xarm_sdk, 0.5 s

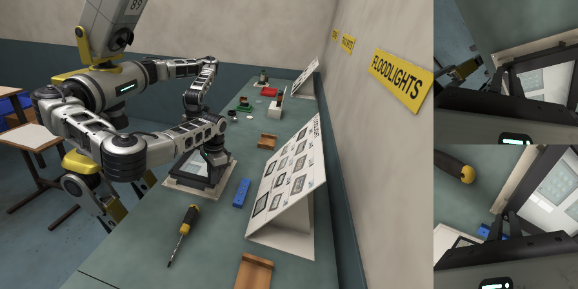R 441 -56 69, 0 0 -100, -68 73 0, 15. L 295 148 70, 0 0 -100, 85 -53 0, 15. Base. Camera 613 -647 566, -23 83 -50, 96 28 4
right.set_servo_cartesian([440.7, -55.9, 69.2, 179.9, 0.1, -137.2])
right.set_gripper_position(115)
left.set_servo_cartesian([294.6, 148.1, 70.3, -180.0, 0.0, 57.7])
left.set_gripper_position(115)
base.move(0.0, 0.0, 0.0)

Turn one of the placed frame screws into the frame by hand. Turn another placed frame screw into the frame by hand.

right.set_servo_cartesian([440.7, -55.7, 69.4, 179.9, 0.1, -137.2])
right.set_gripper_position(0)
left.set_servo_cartesian([294.6, 148.1, 70.3, -180.0, 0.0, 57.2])
left.set_gripper_position(0)
base.move(-0.1, 0.0, 0.0)
